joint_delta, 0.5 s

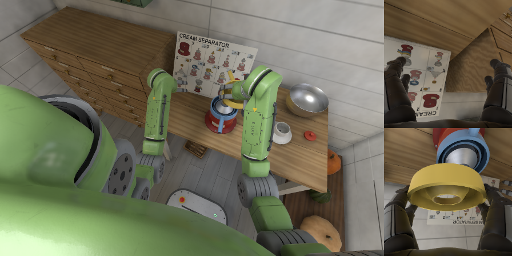R joints -26 5 41 91 131 127 48, 576 26 231, 55 20 -81, -35 94 -1, 125, tips 19 -72 147, 18 69 147, -18 69 147, -18 -72 146. L joints 15 -8 34 97 26 -100 -52, 575 357 132, 58 26 -77, -40 92 0, 126, tips 19 83 141, 18 -83 141, -18 -83 141, -18 83 141. Torso joints 667. Base. Camera 93 27 735, 44 19 -88, 40 -92 0

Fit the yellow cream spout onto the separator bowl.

R464513462494533447543485t498523505i501462504m501463504r501545505 L500500500501501500500500t500500500i500500500m500500500r500500500 B500500500
